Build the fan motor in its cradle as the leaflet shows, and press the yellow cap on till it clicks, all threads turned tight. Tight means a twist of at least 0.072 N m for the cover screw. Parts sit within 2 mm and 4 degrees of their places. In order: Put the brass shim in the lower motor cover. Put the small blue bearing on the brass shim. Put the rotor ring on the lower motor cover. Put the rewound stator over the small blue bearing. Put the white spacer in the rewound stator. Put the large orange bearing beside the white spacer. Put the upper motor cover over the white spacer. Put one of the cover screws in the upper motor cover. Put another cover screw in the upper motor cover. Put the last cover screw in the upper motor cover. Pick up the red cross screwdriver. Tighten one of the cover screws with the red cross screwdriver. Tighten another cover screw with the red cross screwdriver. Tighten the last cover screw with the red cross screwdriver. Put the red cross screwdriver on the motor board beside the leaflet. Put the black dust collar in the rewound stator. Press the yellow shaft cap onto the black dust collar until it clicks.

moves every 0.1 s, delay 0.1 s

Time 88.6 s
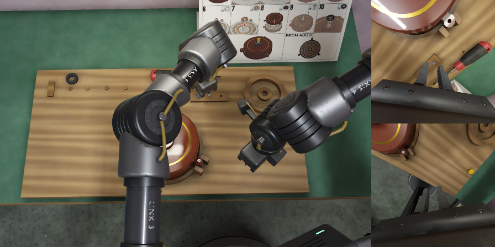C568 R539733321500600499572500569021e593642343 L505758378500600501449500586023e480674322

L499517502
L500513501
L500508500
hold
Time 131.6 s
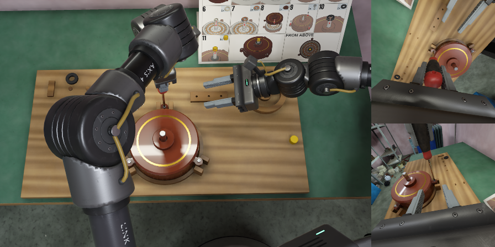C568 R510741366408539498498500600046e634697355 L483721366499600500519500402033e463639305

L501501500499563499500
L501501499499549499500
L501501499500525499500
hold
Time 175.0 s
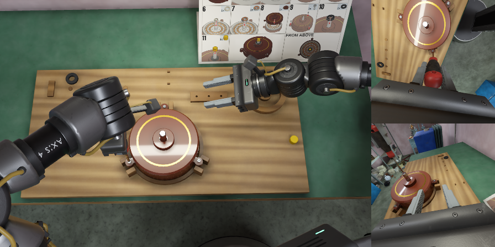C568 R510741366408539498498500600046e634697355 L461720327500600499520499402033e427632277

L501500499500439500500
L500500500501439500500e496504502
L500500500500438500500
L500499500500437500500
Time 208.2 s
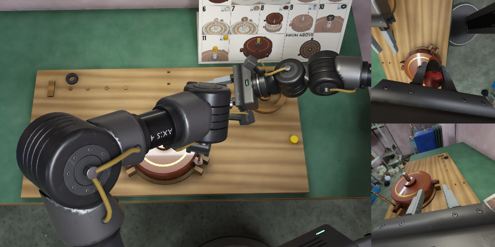C568 R510741366408539498498500600046e634697355 L506721327500600500469500405033e462622289

L501501501500561500500
L500501501500557500500e507494494
L500501500500538499500
L500501500500516499500
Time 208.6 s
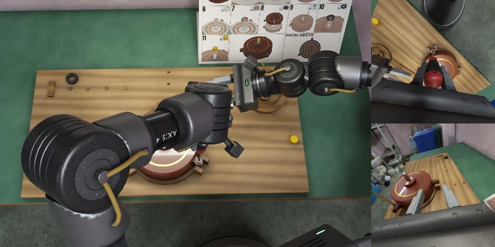C568 R510741366408539498498500600046e634697355 L506722328499600500408499460033e465620287

hold
hold
L501497500
L501493500500495500500
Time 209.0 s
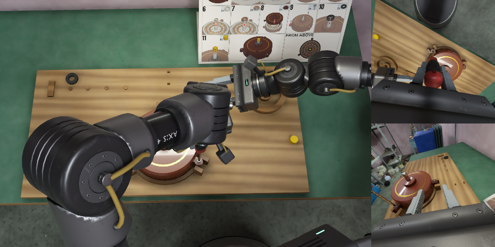C568 R510741366408539498498500600046e634697355 L506722328499600500403500474033e466620286

L501493500500475500500
L500496500500453500500
L499499500500441500500e492505505
L499500500500439500500
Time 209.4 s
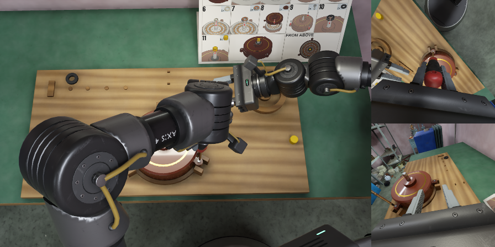C568 R510741366408539498498500600046e634697355 L506720328500600500423499436033e464620286

L500500499501439500500
L501500499501439500500e493506505
L501500499500438500500
L501500500500438500500
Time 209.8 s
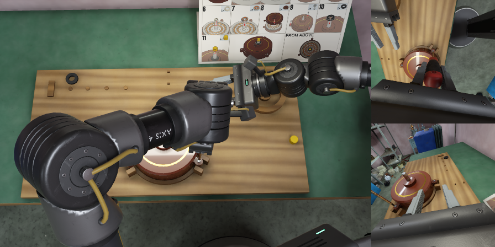C568 R510741366408539498498500600046e634697355 L506720327500600500499500400033e461623289

L500500500500438500500e494507505
L500500500500438500500
L500500500500438500500
L500500500500438500500e495506506
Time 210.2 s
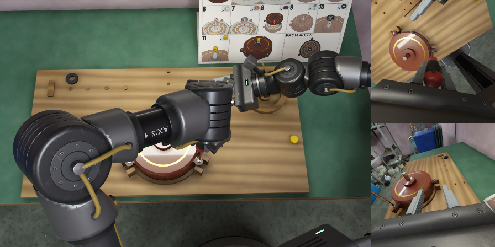C568 R510741366408539498498500600046e634697355 L506720327500600499576500435033e459626291

L501500500500438500500
L501500500500438500500
L500499500500438500500e495507505
L500500500500438500500
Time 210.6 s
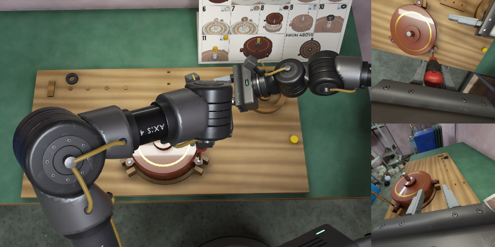C568 R510741366408539498498500600046e634697355 L507720328500600500599500516033e456629294

L500500500500439500500
L500500500500439500500e497507505
L500500500500438500500
L500499500500437500500
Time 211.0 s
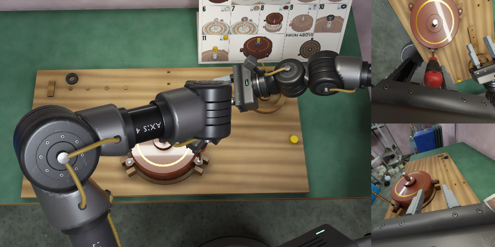C568 R510741366408539498498500600046e634697355 L506720328500600500552500585033e454632296

L499500500500439500500e497506504
L499500500500443500500
L500500500500462500500
L501499500500484500500
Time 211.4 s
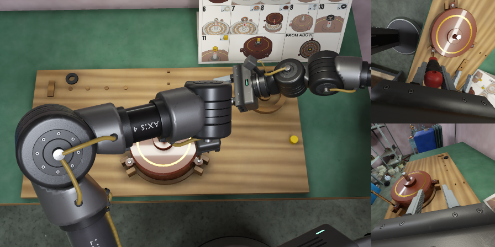C568 R510741366408539498498500600046e634697355 L506720328500600501473500596033e453634297

hold
L500500499
L500500499500500500500
hold
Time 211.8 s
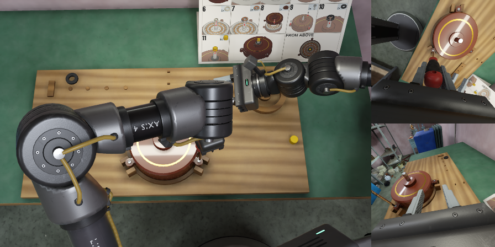C568 R510741366408539498498500600046e634697355 L506720328500600501467500594033e453635298

hold
L499500500
L498502500
L498504500
L499505500500504500500
L500503500500524500500
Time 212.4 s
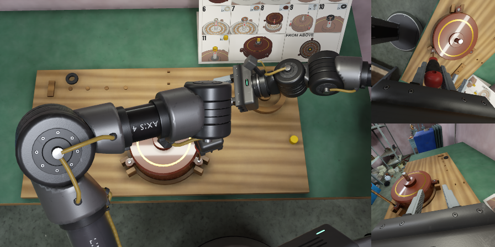C568 R510741366408539498498500600046e634697355 L506721328500600500467500594033e452635298

L501502500500546500500e503494497
L501501499500559500500
L501501499500562500500
L501501499500561500500e504494495
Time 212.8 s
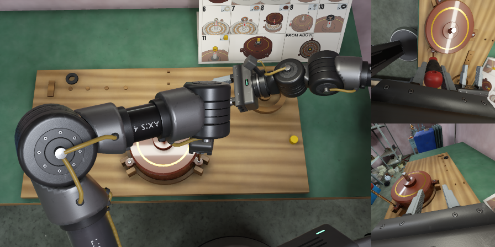C568 R510741366408539498498500600046e634697355 L506722328500600500520500598033e453634297

L500501500500561500500
L500501499500562500500
L500501500500562500500e504493495
L500501500500562500500
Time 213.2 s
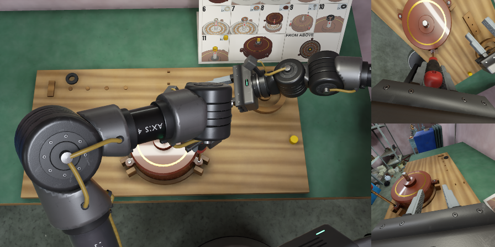C568 R510741366408539498498500600046e634697355 L506722328500600500587500549033e455631296

L500501500500561500500e505492494
L500501500500561500500
L500501500500562500500
L500501500500563500500e506493495
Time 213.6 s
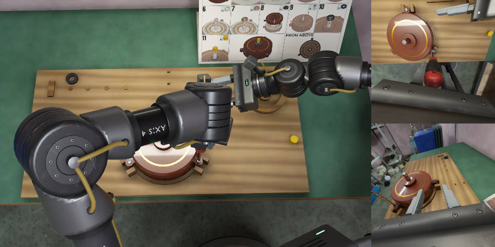C568 R510741366408539498498500600046e634697355 L506722328500600500594500465033e457628293

L500501500500563500500
L500501500500562500500
L500501500500562500500e506493494
L500501501500561500500
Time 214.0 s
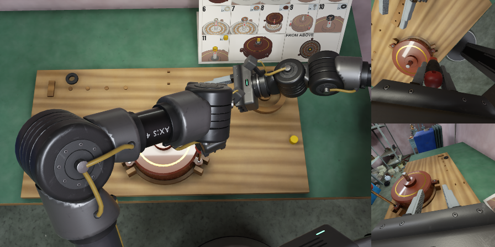C568 R510741366408539498498500600046e634697355 L506722327499600500533500406033e460625291

L500501501500562499500
L500501500500562500500e507493494
L500501500500563500500
L501501500500562500500
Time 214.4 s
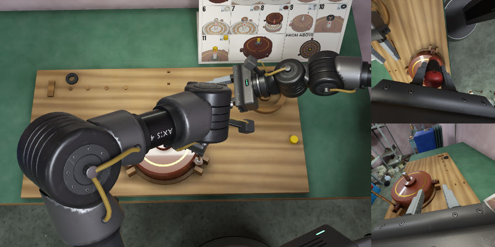C568 R510741366408539498498500600046e634697355 L506722328499600500449500414033e462623289

L501501501500558500500e507494495
L500501501500537499500
L500501500500516499500
hold
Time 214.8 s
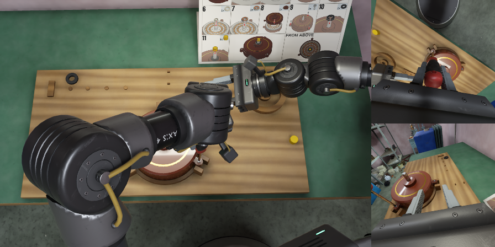C568 R510741366408539498498500600046e634697355 L506722328499600500404499471033e465620287

hold
L501497500
L501493500500496500500
L501493500500477500500
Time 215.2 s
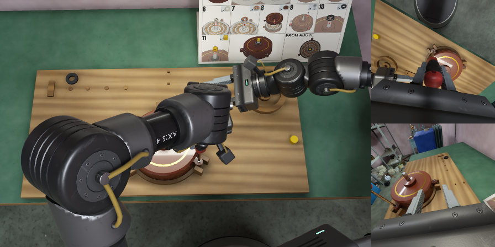C568 R510741366408539498498500600046e634697355 L506721328499600500404500473033e465620287

L500497500500457500500
L500500500500445499500e493505504
L500500500500443500500
L500500499500443500500
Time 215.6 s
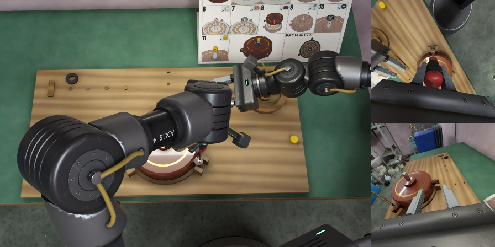C568 R510741366408539498498500600046e634697355 L506720328500600500435500424033e463621287

L500499499500444500500
L500499499500443500500
L500500500500443500500e495505505
L500500500500443500500
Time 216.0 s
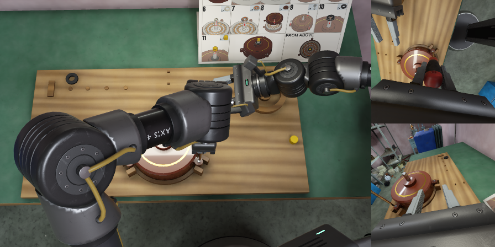C568 R510741366408539498498500600046e634697355 L506720327500600499509499400033e460624290

L501500500500443500500
L501500500500443500500
L500500500500442500500e496506504
L500500500500443500500
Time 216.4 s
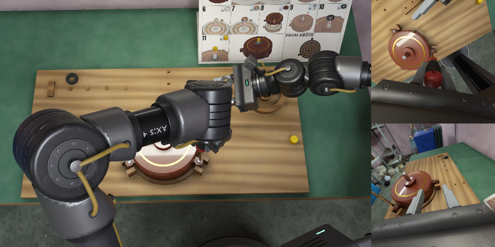C568 R510741366408539498498500600046e634697355 L507720328500600499578499437033e458627292

L500500500500443501500
L501500500500443501500
L500500500500446500500e497505505
L500500500500465500500
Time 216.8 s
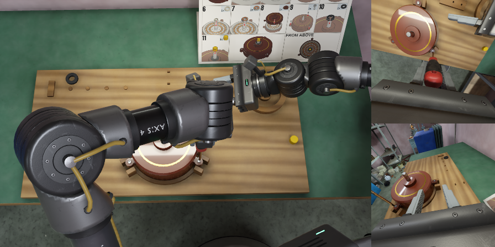C568 R510741366408539498498500600046e634697355 L507720328500600500599500512033e456629294

hold
hold
L500499500500500500500
hold
hold
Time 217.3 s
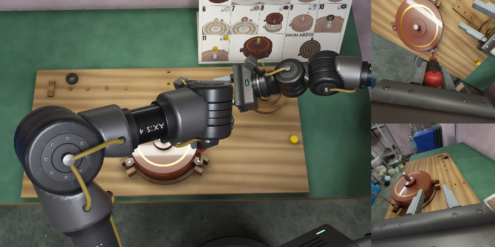C568 R510741366408539498498500600046e634697355 L507720328500600500594500533033e456630295

L499501500
L499502500
L500505500
L500505500500511500500
L500503500500532500500
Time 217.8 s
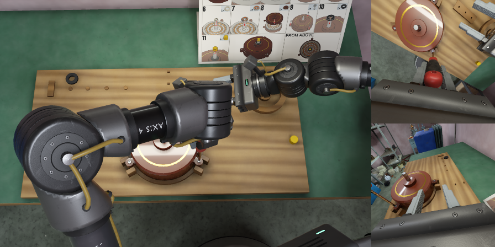C568 R510741366408539498498500600046e634697355 L506721328500600500594500533033e455630295

L500501499500549499500
L500500499500556499500e504493494
L500500499500557500500
L500500499500556500500
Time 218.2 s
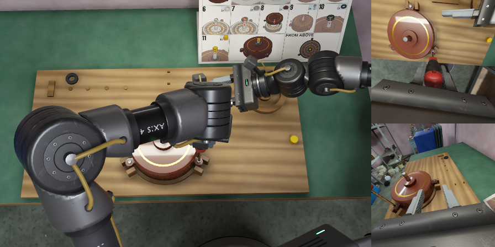C568 R510741366408539498498500600046e634697355 L506722328500600499597500476033e456629294

L500500500500556500500
L499500500500556500500e505493494
L499500500500544500500
L500500500501524500500
